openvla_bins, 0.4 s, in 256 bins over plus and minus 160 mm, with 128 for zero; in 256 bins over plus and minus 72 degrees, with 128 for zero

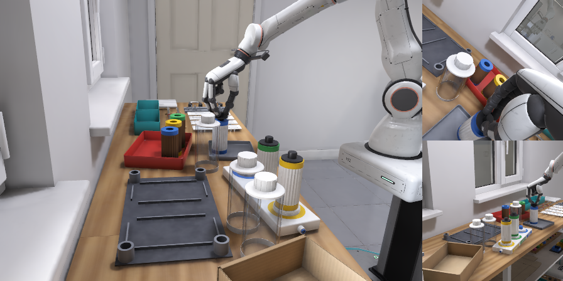R 35 -109 1265, -2 94 33, -96 7 -26, 11, tips 22 48 176, 33 80 177, 9 80 178, -15 61 80, -31 59 72. Base. Camera 484, 3 -94 -33

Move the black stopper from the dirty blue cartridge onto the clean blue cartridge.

128 135 131 128 128 128 0 127 128 128 128 128 128 128 127 128 128 128 128 128 128 128 128 128 128
